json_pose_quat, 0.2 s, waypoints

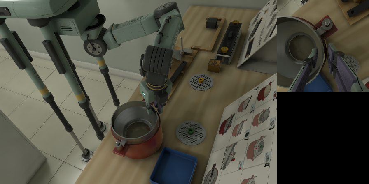R 576 -310 123, -19 11 -98, 70 71 -6, 23. Base. Camera 766 -775 728, -32 63 -71, 94 30 -16
{"arm": {"position": [0.576, -0.310, 0.123], "rotation": [0.107, -0.380, -0.918, -0.014], "gripper": 0.023}, "base": [0.000, 0.000, 0.000]}

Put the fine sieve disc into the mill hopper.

{"arm": {"rotation": [0.108, -0.380, -0.918, -0.013], "gripper": 0.030}}
